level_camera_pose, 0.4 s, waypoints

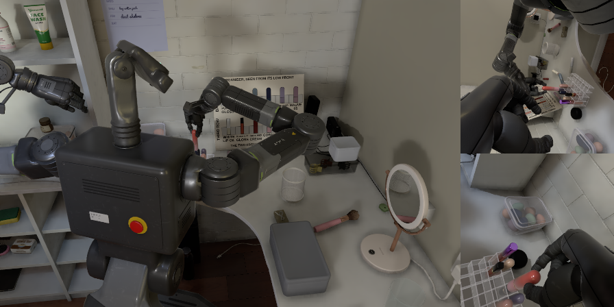R -132 669 1080, -2 100 3, -68 -3 73, 7, tips 16 30 124, 15 61 126, 6 44 68, -10 41 60, -22 41 54. L -467 511 956, 25 80 54, -95 10 29, 20, tips 15 -22 125, 16 -71 126, 6 -43 74, -10 -40 66, -21 -39 59. Base. Camera 862, 0 58 82, 100 1 0
R467667520498600503432497573007t500500500i500500500m500500500r500500500l500500500 L383628489525580554405510529020t500500500i500500500m500500500r500500500l500500500 B500500500

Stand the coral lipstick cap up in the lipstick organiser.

R468678519497600503432496573000t501505499i501495499r500500499 Lr500500499
